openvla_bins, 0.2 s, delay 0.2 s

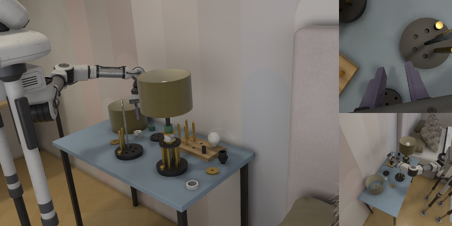R -142 21 1728, 10 100 3, -100 10 0, 30. Base. Camera 802, -8 -93 -35

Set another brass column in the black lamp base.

166 131 124 128 125 127 69 128 128 128
